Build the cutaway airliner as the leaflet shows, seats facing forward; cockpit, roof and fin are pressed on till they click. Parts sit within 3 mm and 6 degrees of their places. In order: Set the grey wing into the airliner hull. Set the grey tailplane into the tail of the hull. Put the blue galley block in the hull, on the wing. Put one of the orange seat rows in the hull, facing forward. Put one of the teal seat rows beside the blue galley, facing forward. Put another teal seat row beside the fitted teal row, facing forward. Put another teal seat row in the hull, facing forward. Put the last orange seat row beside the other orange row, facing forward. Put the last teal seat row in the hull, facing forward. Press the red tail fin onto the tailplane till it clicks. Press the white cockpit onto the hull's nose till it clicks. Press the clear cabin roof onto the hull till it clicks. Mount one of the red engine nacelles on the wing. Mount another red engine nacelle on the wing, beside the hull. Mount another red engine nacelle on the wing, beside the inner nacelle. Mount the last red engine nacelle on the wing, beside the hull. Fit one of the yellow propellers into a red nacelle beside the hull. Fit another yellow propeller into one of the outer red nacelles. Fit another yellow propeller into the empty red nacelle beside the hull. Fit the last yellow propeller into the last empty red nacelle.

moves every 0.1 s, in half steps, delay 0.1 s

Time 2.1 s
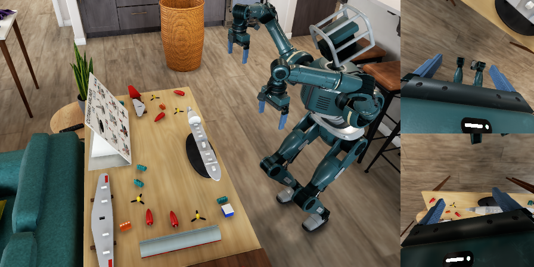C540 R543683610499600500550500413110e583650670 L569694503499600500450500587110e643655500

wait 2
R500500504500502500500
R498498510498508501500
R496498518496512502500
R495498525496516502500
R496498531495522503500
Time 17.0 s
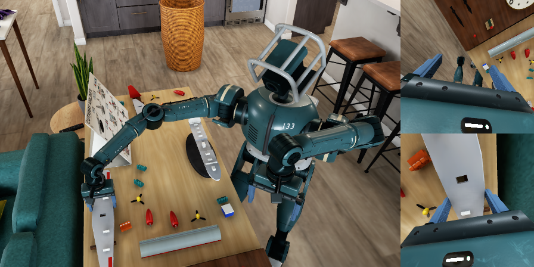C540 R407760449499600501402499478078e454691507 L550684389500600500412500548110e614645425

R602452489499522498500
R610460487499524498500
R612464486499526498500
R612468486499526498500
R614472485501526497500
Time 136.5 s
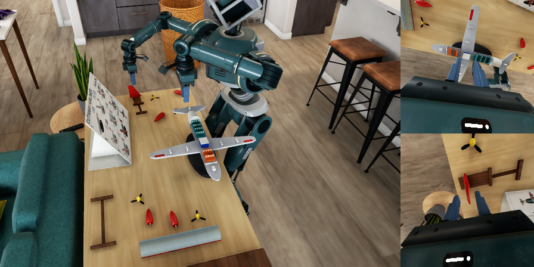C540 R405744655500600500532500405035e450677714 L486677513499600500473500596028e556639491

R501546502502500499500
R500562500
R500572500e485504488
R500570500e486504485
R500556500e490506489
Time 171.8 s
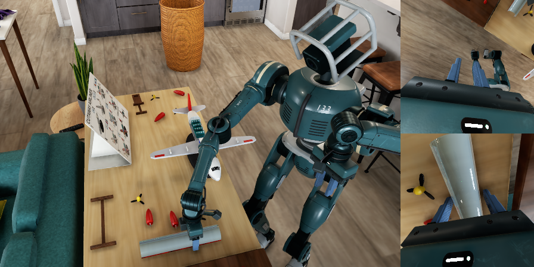C540 R493769420499600500525500403067e519695488 L587677401499600499450500587028e660639397

hold
hold
hold
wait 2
R501480502500502500500
R500460509500506500500
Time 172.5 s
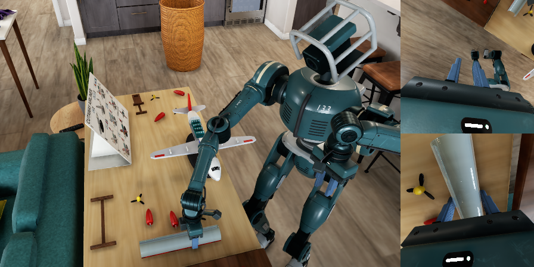C540 R494769420499600500525500403057e518695489 L587677401499600499450500587028e660639397

R501440529500514500500
R506430551500522500500
R509426572500530500500
R510432582502536499500
R512438590502542499500
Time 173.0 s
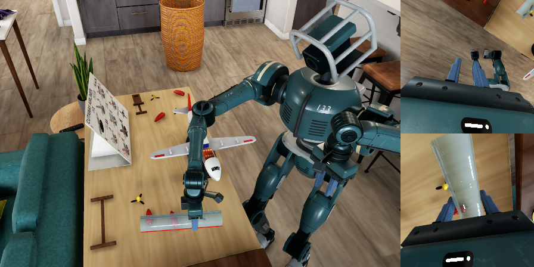C540 R495753431499600499506499400057e504687503 L587677401499600499450500587028e660639397

R511444593502544499500
R513448597501544497500
R512452599501546497500
R513456601502548499500
R514458603502548499500
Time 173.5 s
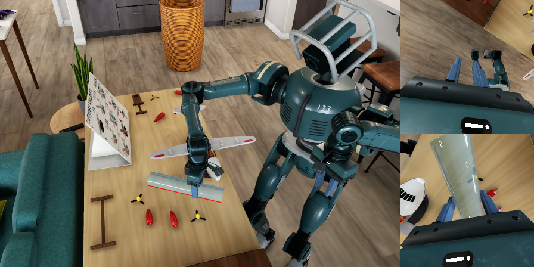C540 R498739455500600499467499406057e493680528 L587677401499600499450500587028e660639397

R514462603502546499500
R514464603500546500500
R513468605502548499500
R513472605502550499500
R513478605502550499500
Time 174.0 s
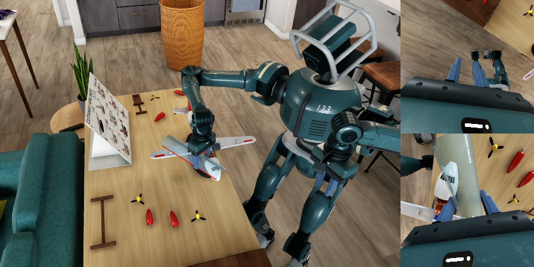C540 R501730479499600499435499424057e491677554 L587677401499600499450500587028e660639397

R514482607500550500500
R514490607500550500500
R513500605502548499500
R512516590502542499500
R507528568502532499500
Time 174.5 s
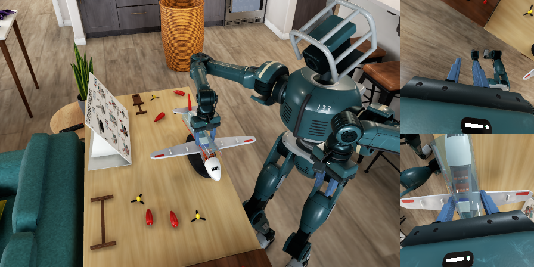C540 R505727509499600499407499463057e500676581 L587677401499600499450500587028e660639397

R505530540502518499500
R503524519502508499500
R501516506
R499510503
R500504500
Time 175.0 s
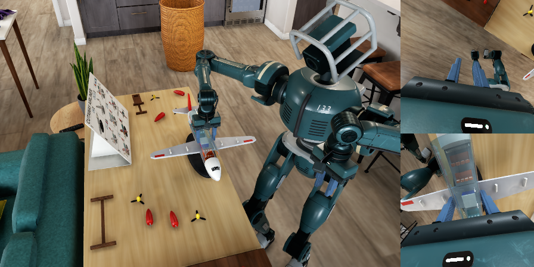C540 R506733516500600500403500475057e506677591 L587677401499600499450500587028e660639397

R500502500
hold
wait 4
R500502500
R499506498498500501500
R499510498
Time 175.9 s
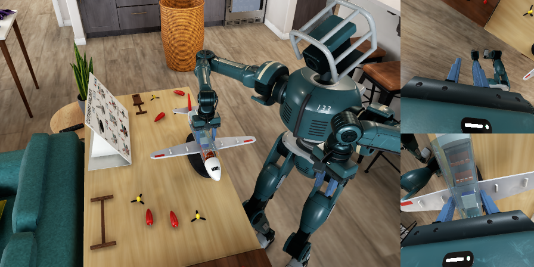C540 R506734516500600500403500475057e506677591 L587677401499600499450500587028e660639397

R500510500497500499500
R500510500
R500510500497502499500
R499508498
R500508500
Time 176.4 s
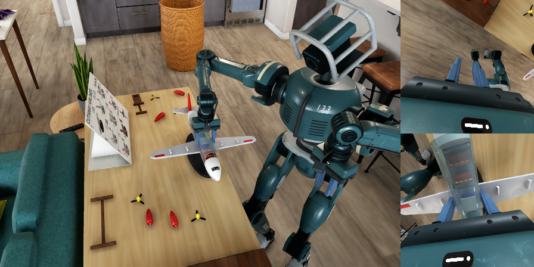C540 R506737516500600498403499475057e507677592 L587677401499600499450500587028e660639397

R500506500
R499504503
R499502503
R501504502503500501500
R500508500
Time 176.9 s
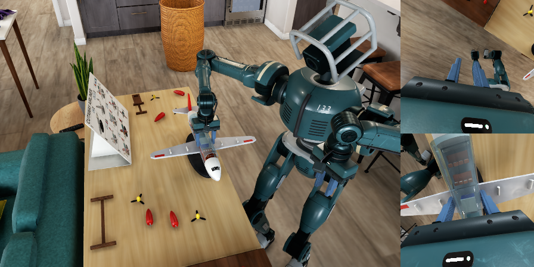C540 R506738517500600498403499475057e507677593 L587677401499600499450500587028e660639397

R499508498503500501500
R499508498503500501500
R500508500
R500510500
R500510500
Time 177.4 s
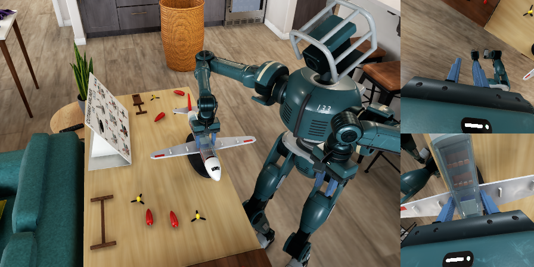C540 R506740517499600500403499475057e506678591 L587677401499600499450500587028e660639397

R500508500
R500506500
R500506500
R500506500
R500504500
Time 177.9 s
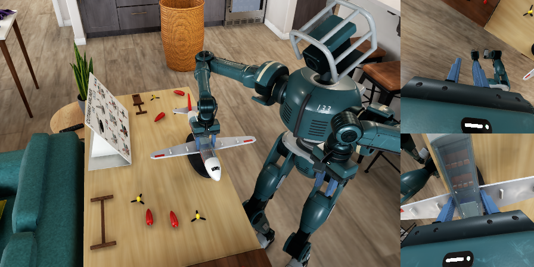C540 R506742517499600500403499475057e506678591 L587677401499600499450500587028e660639397

R500504500
R500504500
R500504500
R500504500
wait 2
R500506500
R500510500
R500516500
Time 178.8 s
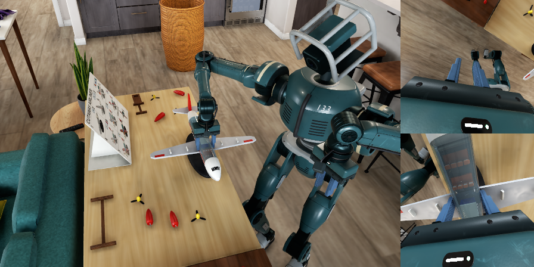C540 R506743517499600500403499475057e506678591 L587677401499600499450500587028e660639397

R500522500
R500526500
R500528500
hold
R500530500
hold
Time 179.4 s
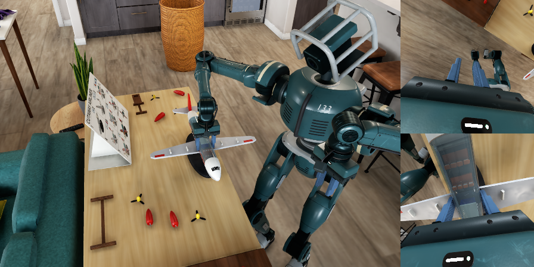C540 R506744517499600500403499475057e505678591 L587677401498600499450500587028e660639397

hold
R500522500
R500514500
R500506500
R500500500
R500498500
R500496500
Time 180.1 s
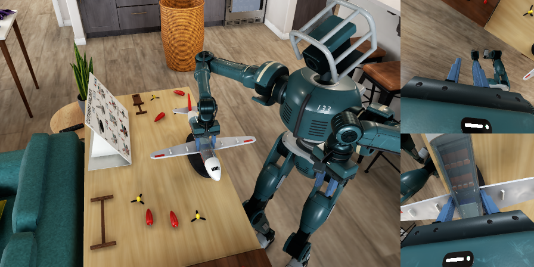C540 R506744517499600500403499475057e506678591 L587677401499600499450500587028e660639397

hold
hold
R500500500
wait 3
R500500500500500500511
hold
hold
